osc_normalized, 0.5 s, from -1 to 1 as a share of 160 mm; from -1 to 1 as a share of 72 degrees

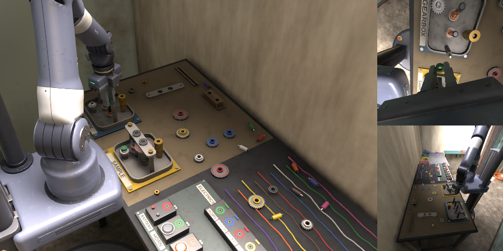R 273 251 139, 1 0 -100, 89 45 1, 19. Base. Camera -48 -752 939, 40 63 -67, 85 -53 1

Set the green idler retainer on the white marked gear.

[-0.102, 0.515, -0.099, -0.003, 0.000, 0.072, 1.00, 0.000, 0.000, 0.000]
